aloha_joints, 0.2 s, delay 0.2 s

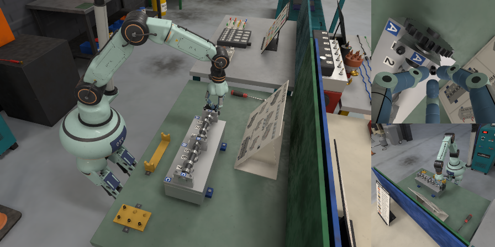R joints -18 29 82 -3 61 14, 521 172 205, 0 0 -100, 100 9 0, 12, tips 0 -15 146, 13 7 147, -11 6 146. Torso joints 266. Base. Camera 714 -770 945, -26 70 -66, 94 33 -2
[-0.318, 0.498, 1.431, -0.050, 1.072, 0.251, 0.08, 0.000, -0.015, 0.146, 0.013, 0.007, 0.147, -0.011, 0.006, 0.146, 0.266, 0.000, 0.000, 0.000]

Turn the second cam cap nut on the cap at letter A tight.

[-0.318, 0.499, 1.429, -0.050, 1.074, 0.125, 0.03, 0.000, -0.010, 0.146, 0.008, 0.005, 0.147, -0.008, 0.005, 0.146, 0.266, 0.000, 0.000, 0.000]
